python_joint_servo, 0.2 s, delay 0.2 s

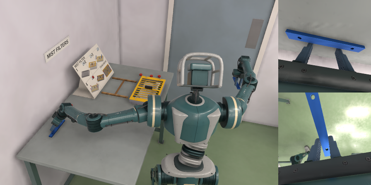R joints 96 38 -95 30 -87 94 -4, 600 -465 117, 0 0 -100, -7 -100 0, 21. L joints 99 110 -110 68 -110 53 -138, 191 845 16, 12 51 -85, -97 25 1, 59. Torso joints 362. Base. Camera -1059 298 1171, 82 0 -57, 1 -100 2
right.servo_j([1.680, 0.660, -1.651, 0.523, -1.517, 1.639, -0.066])
right.gripper.move(0.021)
left.servo_j([1.721, 1.923, -1.925, 1.179, -1.921, 0.919, -2.402])
left.gripper.move(0.059)
torso.move(0.362)
base.move(0.000, 0.000, 0.000)

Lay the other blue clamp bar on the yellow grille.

right.servo_j([1.675, 0.662, -1.650, 0.527, -1.517, 1.632, -0.064])
right.gripper.move(0.012)
left.servo_j([1.731, 2.027, -1.911, 1.378, -2.024, 0.973, -2.297])
torso.move(0.365)
